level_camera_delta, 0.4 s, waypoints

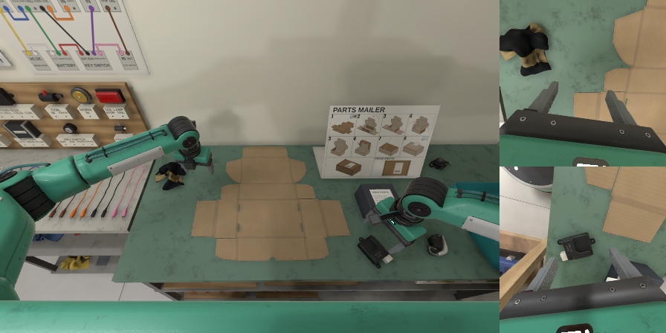R 388 616 250, 0 100 0, -42 0 91, 89. L -184 601 485, 1 99 16, 99 2 -14, 83. Base. Head 0 50. Camera 739, 0 77 64, 100 0 0

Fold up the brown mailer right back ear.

R494496505500508500500 L596498454498515501517 B500500500
